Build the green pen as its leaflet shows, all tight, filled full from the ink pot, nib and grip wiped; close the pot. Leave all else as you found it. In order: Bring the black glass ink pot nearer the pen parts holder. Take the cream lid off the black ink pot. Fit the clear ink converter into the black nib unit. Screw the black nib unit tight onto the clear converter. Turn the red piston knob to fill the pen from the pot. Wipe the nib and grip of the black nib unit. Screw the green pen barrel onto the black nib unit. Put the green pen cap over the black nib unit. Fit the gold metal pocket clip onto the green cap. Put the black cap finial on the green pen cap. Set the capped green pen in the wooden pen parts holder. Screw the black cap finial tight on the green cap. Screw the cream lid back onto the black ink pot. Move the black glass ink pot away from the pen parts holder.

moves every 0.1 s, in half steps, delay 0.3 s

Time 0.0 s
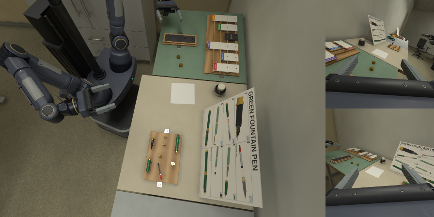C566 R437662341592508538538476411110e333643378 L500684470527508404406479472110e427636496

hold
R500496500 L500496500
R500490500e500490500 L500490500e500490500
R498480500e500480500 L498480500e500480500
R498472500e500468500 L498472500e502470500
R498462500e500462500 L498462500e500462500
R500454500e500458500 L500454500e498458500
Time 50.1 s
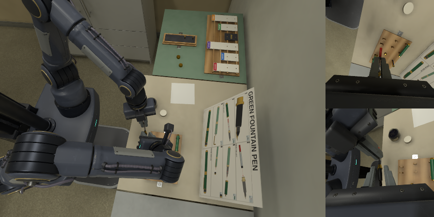C566 R472672303460569560587549503021e427593268 L470676313505596474598500518005e414575366

R498502500533518499500
R497500497537520500500
R497498497536520502500
R499498498536520502500
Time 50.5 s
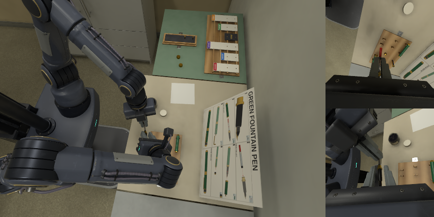C566 R472673303463563569587548503021e427593265 L470676313505596474598500518005e415575366

R499500498535520500500
R499500498537520500500
R499498498534508479500
R499498498527490438500e504512476
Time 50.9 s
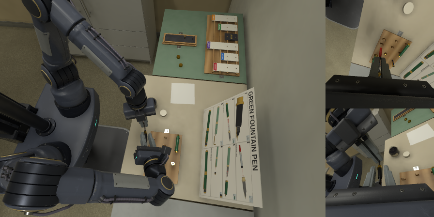C566 R472673302476538589587548503021e429596253 L470676313505596474598500518005e414575366

R498498500521476408500
R498498501518472397500
R498498500518472395500
R498498500518472395500
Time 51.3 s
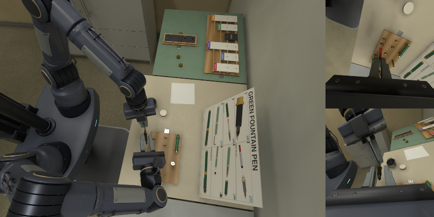C566 R472673302483526595597521512021e430598248 L470676313505596474598500518005e414575366

R498500500518470395500e500506482
R498500501518470395500
R498500501518470395500
R498498501520472396500
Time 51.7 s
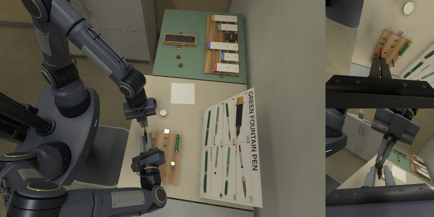C566 R472673302483526595574440530021e429599242 L470676313505596474598500518005e414575366

R498498500520472396500
R498498500518472395500
R498498500518470395500e496508481
R498498501518470395500
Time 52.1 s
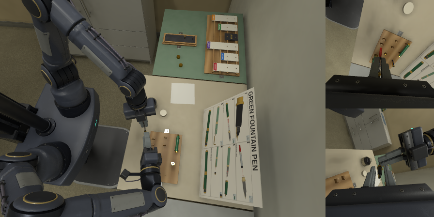C566 R472673302483526595505404527021e428601236 L470676313505596474598500518005e415575366

R498500501519472393500
R498498500518472395500
R498498500518472397500
R498498501520472396500e497514477
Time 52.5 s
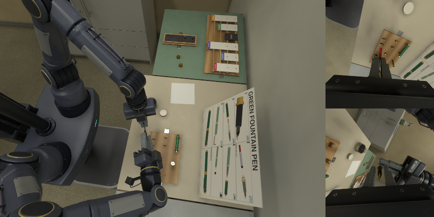C566 R472673302482526595440421510021e428602233 L470676313505596474598500518005e414575366

R498500501520472396500
R498500501518470395500
R498498500518472395500
R498498500518472395500
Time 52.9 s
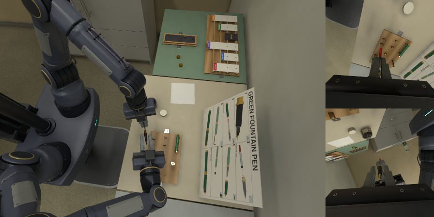C566 R472673302483526595402484486021e426605227 L470676313505596474598500518005e414575366

R498498500515478419500
R498498501508488459500
hold
hold
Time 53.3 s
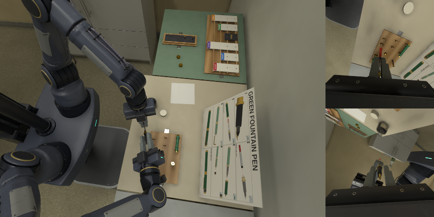C566 R472673302482526595426560470021e425610220 L470676313505596474598500518005e415575366

hold
R500500502500500500486
hold
R498498501
hold
